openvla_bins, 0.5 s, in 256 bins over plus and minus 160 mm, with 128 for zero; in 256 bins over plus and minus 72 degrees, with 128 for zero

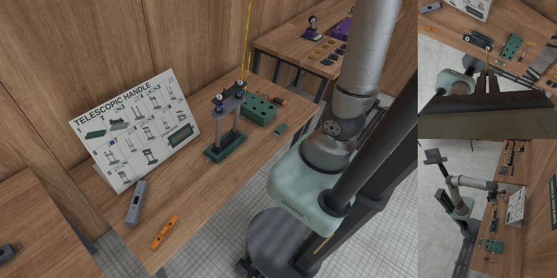R 133 -457 783, -1 67 74, 24 -72 66, 5. Base. Camera 1633, 0 -67 -74

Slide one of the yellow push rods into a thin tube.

126 133 134 128 128 128 0 128 128 128
